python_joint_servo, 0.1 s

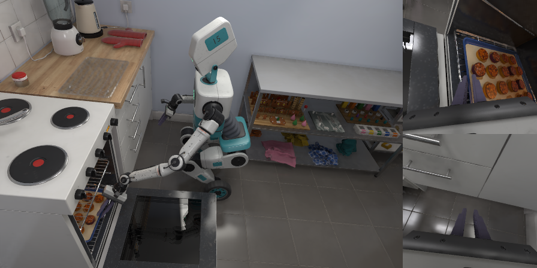R joints -12 24 -23 133 2 -87 33, 370 -200 419, 48 0 -87, 0 -100 0, 21. L joints 41 33 -46 42 14 -39 117, 650 526 338, 55 42 -73, 82 -10 56, 14. Torso joints 15. Base. Camera 256 1288 1669, -11 -74 -67, -99 5 10
right.servo_j([-0.213, 0.420, -0.400, 2.328, 0.028, -1.515, 0.573])
right.gripper.move(0.021)
left.servo_j([0.712, 0.584, -0.803, 0.732, 0.244, -0.679, 2.047])
left.gripper.move(0.014)
torso.move(0.015)
base.move(0.000, 0.000, 0.000)

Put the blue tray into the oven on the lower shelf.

left.servo_j([0.706, 0.586, -0.802, 0.736, 0.236, -0.676, 2.056])
left.gripper.move(0.022)
